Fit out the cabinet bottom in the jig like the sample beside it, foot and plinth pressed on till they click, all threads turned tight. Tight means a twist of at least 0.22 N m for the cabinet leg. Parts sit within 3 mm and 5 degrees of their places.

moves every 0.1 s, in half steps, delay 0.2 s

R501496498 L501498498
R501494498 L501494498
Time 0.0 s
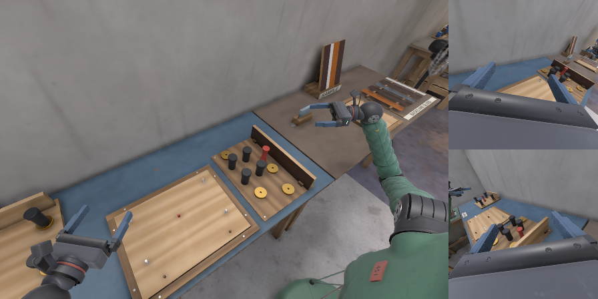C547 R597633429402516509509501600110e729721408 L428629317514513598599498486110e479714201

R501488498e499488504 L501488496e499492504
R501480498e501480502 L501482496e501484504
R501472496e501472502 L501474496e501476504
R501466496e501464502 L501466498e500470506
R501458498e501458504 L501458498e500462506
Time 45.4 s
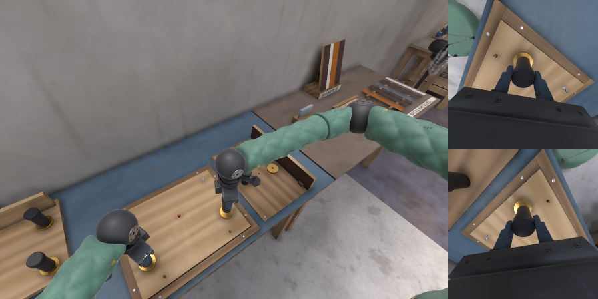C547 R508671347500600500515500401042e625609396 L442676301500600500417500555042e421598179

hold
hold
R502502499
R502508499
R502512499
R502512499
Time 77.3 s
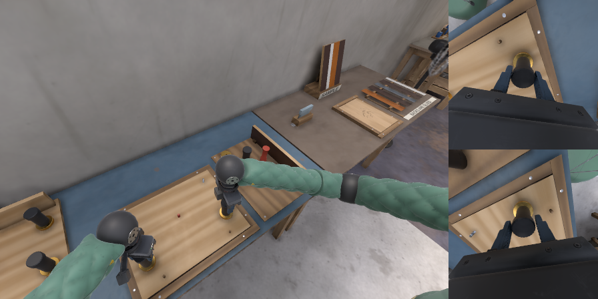C547 R508677347500600500539500408056e627665360 L442677301500600500400500505054e418586183

R502480499 L501482498
R505466505501498502500 L501466498500496500500
R517452518503488503500e506466538 L497448497501480502500
R534448536506474507500e533438570 L495440497503462503500
R551460561509458510500e566434578 L491448496505446505500
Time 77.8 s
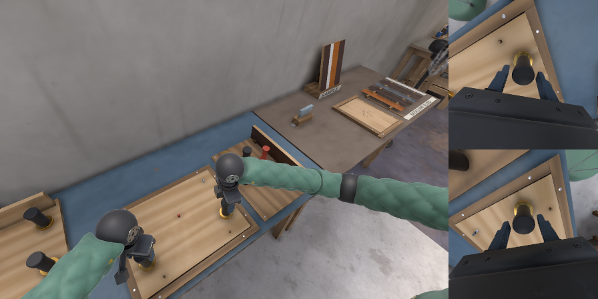C547 R508674348500600500538500408056e626664360 L442674301500600501400500506056e418585182

R566476578511446512500e593440569 L486462495508434506500e501488487
R572488584515442510500 L484474494510428506500
R570490585517444510500 L484478494511428503500
R569494583521444509500 L481482491511428503500
R567494582522444507500 L483482492511430503500
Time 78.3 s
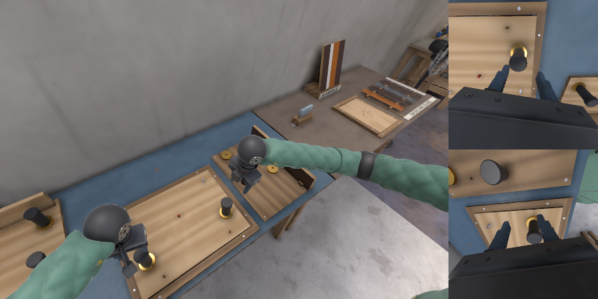C547 R522666364490599508569512429056e646649377 L439663300494600505409497458056e418581177

R570494587526442504500 L484482494513428501500
R570494585525444502500 L484480494515430500500
R572496584529446499500 L484480494515430500500
R572494584531446498500 L484482494515428500500e500496494
R574494586534446495500 L484482494516428500500e500494494
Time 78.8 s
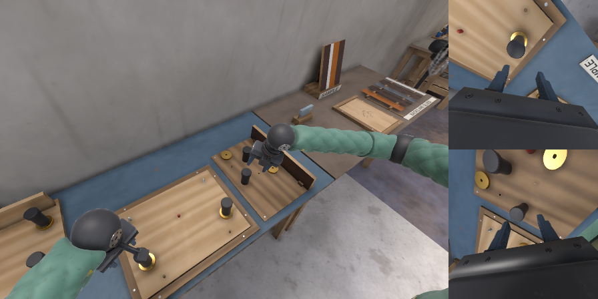C547 R539665386479596520594526477056e675634385 L434659299488599510454504411056e419580170

R572496584533448491500 L484482494518430499500
R573498588536448488500e577438500 L483482492520428499500
R572502584536450486500 L481482492520428497500
R566508578533456485500 L484482494520432497500
R557516566529462486500 L484482494522430496500
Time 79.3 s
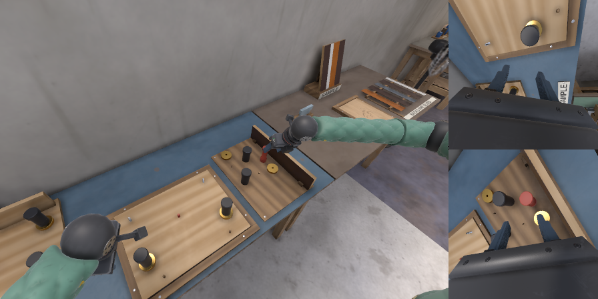C547 R558665408471589535593518530056e701618385 L429655297481597516517519403056e421579165

R538522542518476491500 L484480494524430496500
R520524520509490496500 L483480492524432496500
R508520506 L483480492523432494500
R502510499 L483482492525432493500
L483482492527430493500e501496496
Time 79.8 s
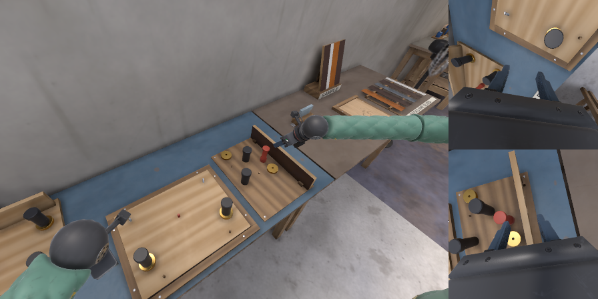C547 R570669422469584545582500557056e712611383 L424651296473594520570533437056e422579161

R501498498 L483482492527432493500e500494494
L484480494529434492500
L484480494529434492500
R502498499 L484480494531434492500
L483482492531436492500
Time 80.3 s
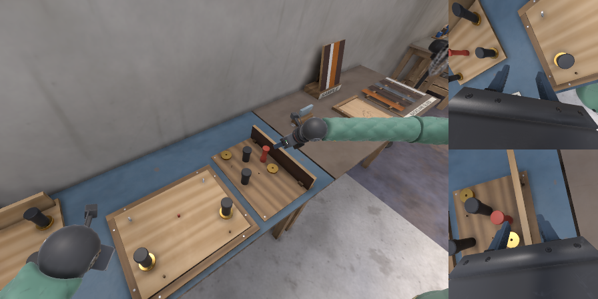C547 R570671422469584545582500557056e712612382 L419647294467591524594535497056e423577157

L483480492533436491500
L485480491532436489500
L486482493532440489500
L486482495531446492500
L490486494525458493500
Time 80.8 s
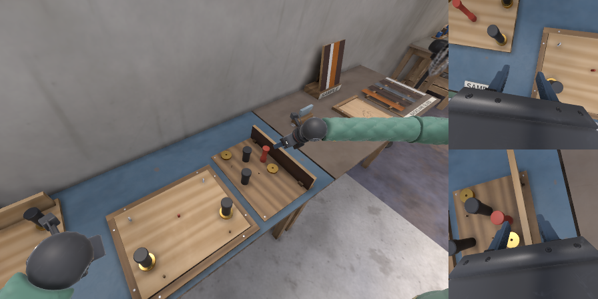C547 R570671423469584545582500557056e712612382 L414643292459587527579519558056e425576152

L495490495515472496500
L497492497510484497500
L500494500506492498500
L502496499502496499500
hold
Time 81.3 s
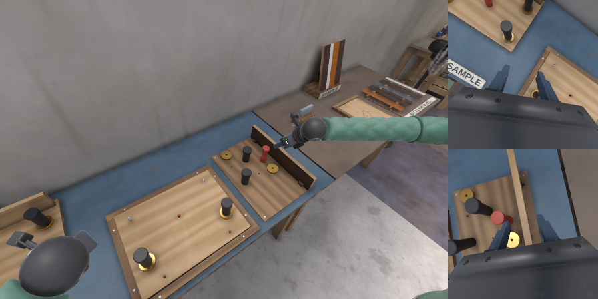C547 R570671423469584545582500557056e712612382 L411640291455584529555501583056e426576150

hold
R502506499500500500482
R504518499
R504538499
R504552501
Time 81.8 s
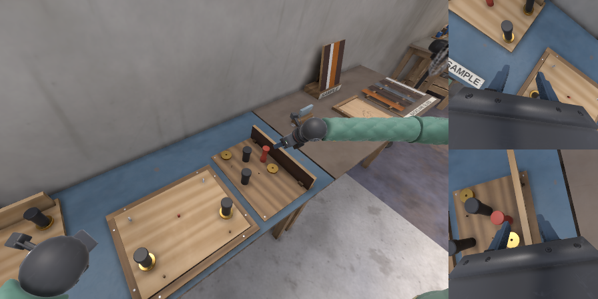C547 R570671423469584545582500557056e712612382 L411640291455584529554500584056e426576150

R502558501e487522497
R502552499
R502540499
R503526497
R504510499
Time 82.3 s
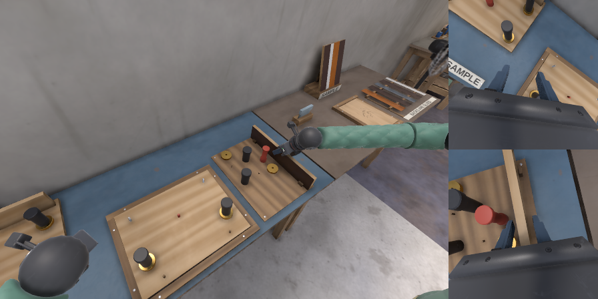C547 R570684423469584545582500557038e711616381 L411640292455584529554500584056e426575150

hold
R502498499
hold
L502496499
hold
R502498499500498500462
hold
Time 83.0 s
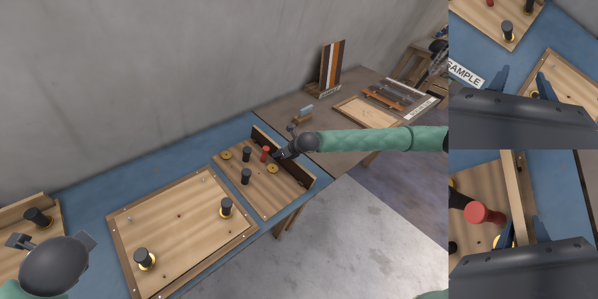C547 R570688423469584545582500557038e710618380 L411640291455584529554500584056e426575150

hold
hold
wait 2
R504492499
R504482499
R502462499
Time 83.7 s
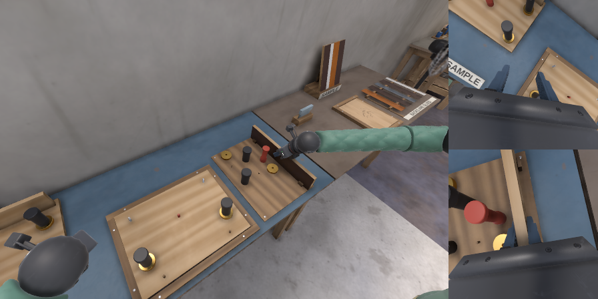C547 R570688423469584545582500557017e710618380 L411640291455584529554500584056e426575150

R502442499
R499418496
R496400491501498502500e498464517
R489390480501494502500
R480390472500488500500
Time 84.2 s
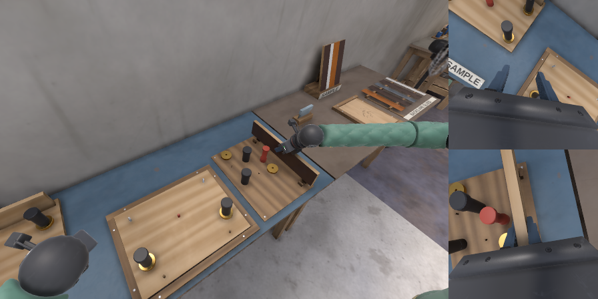C547 R570677423469584545582500557017e712614381 L411640292454584529554500584056e426575150

R468402459500484500500
R459414445500478500500
R448430429500472500500e461490523
R439450419500468500500e450500523
R431468411501466502500e440512522
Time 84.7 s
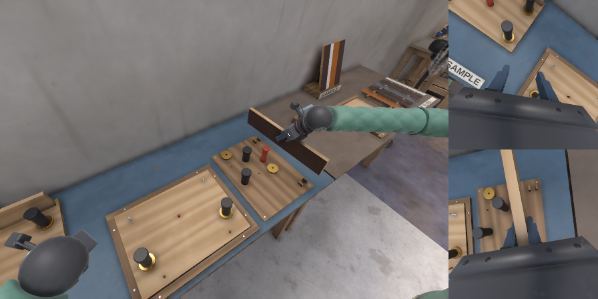C547 R563652414463584541574500567017e709606386 L411640291455584529554500584056e426576150

R432484408501466502500e437520519
R432494408500466500500e434524517
R432500406500464500500e430524516
R432502406500464500500e425524515
R435502410500464500500e425524514
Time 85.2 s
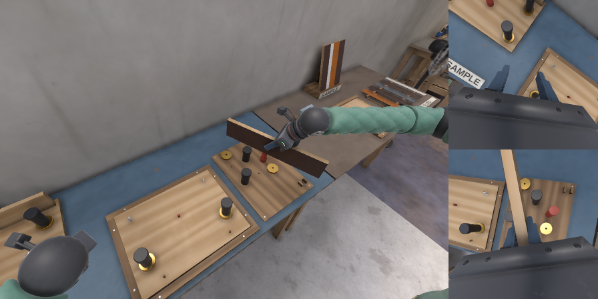C547 R545645391453584528551500586017e696609391 L411640291455584529554500584056e426576150

R434502408500464500500e421524513
R434502408499466502500e418522509
R434502406499466502500e413520508
R436502405500464500500e406518506
R436500405500464500500e406518504
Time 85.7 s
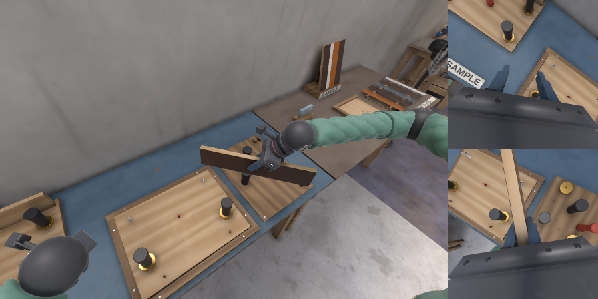C547 R526647367446584512520500598017e677614394 L411640291455584529554500584056e426576150

R434500406500464500500e403516501
R434502406500464500500e400514497
R437502409500466500500e401512495
R438504407499464502500e400510491
R439510409499464502500
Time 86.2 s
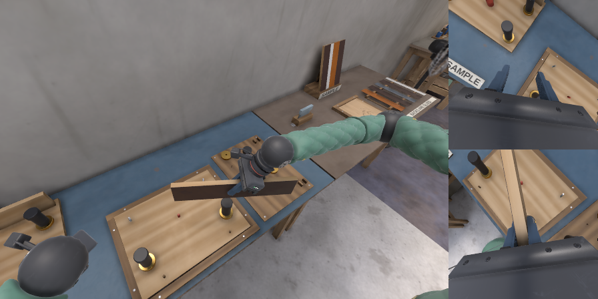C547 R508648343446584494487499599017e653618395 L411640291455584529554500584056e426575150

R439518411500466500500
R442532414500468500500
R449548423500472500500
R457568433500474500500
R470576450501482502500
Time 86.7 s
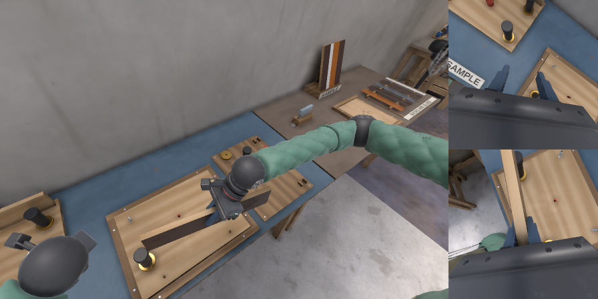C547 R490654319451584477457500590017e628622392 L411640291455584529554500584056e426576150

R484580469501488502500
R494572485
R499552496500498500500e492520486
R504534499e496512491
R504514501e495506495
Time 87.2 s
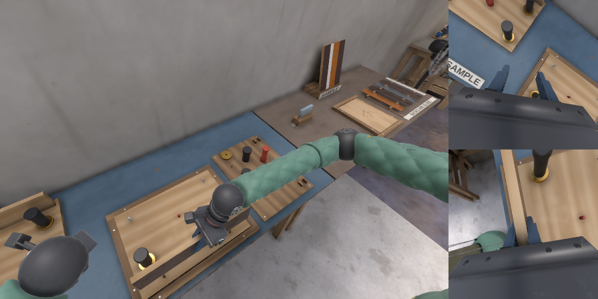C547 R482674308454584469443499582017e618632384 L411640291455584529554500584056e426576151

R504504499e495504495
Re493502498
hold
hold
hold
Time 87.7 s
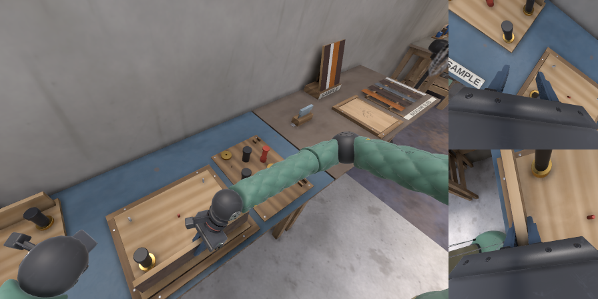C547 R482679307455584469443500582017e619634383 L411640291455584529554500584056e426576151

R502496501
hold
R504498499
R504504499
R504510499
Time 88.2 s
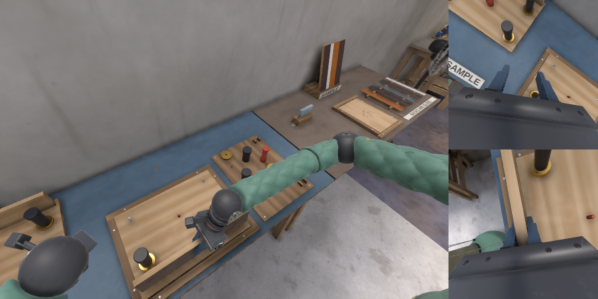C547 R482679308455584469443500582017e619634383 L411640291455584529554500584056e426576151

R502512501
R502512501
R504514499
R504512499
hold
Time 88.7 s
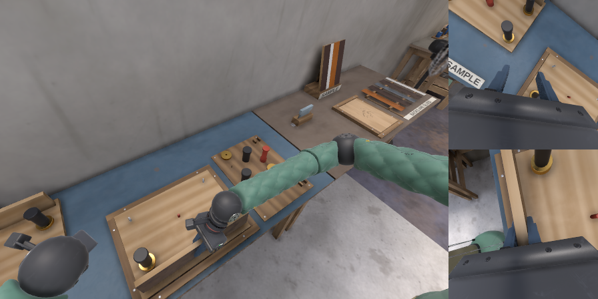C547 R482683308455584469443500582017e619635382 L411640291455584529554500584056e426576151

hold
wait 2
R504500499
R502506499
R502510501
R504516501
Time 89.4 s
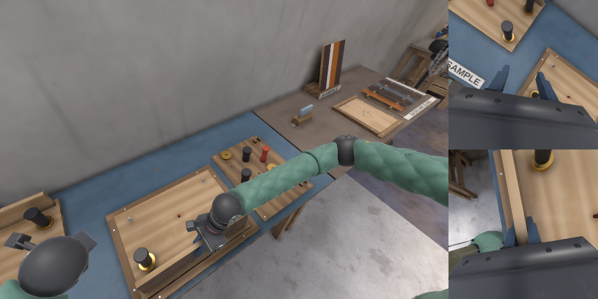C547 R482685308455584469443500582017e619636382 L411640291455584529554500584056e426576151

R504522501
R504524501
R504526501
hold
hold
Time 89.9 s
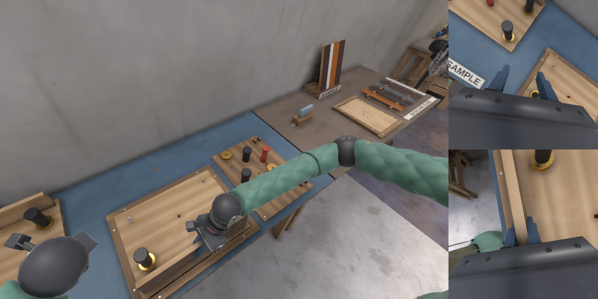C547 R482685307455584469443500582017e619637382 L411640291454584529554500584056e425576151

R504516501
R504508501
R504498501
R504490501
hold
R504488501
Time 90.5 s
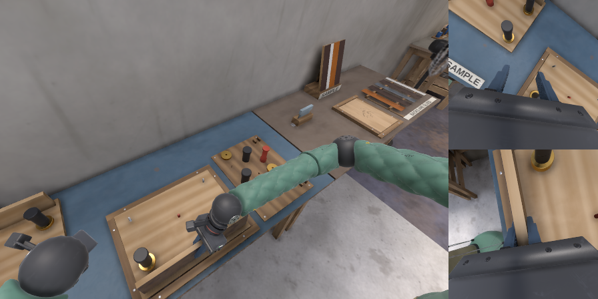C547 R482685307455584469443500582017e619637382 L411640292455584529554500584056e425576151

hold
hold
hold
R502490499500502500533
hold
hold
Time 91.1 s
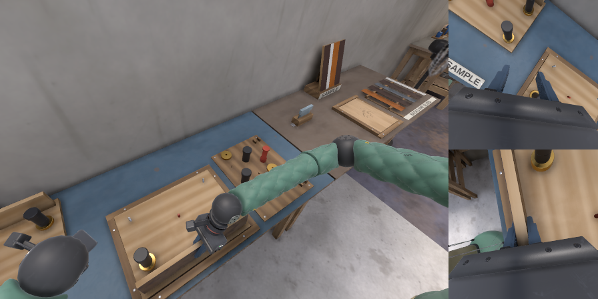C547 R482685308455584469443500582017e620637382 L411640291455584529554500584056e426576151

hold
R504500501500500500500
hold
R502498499
R504486499
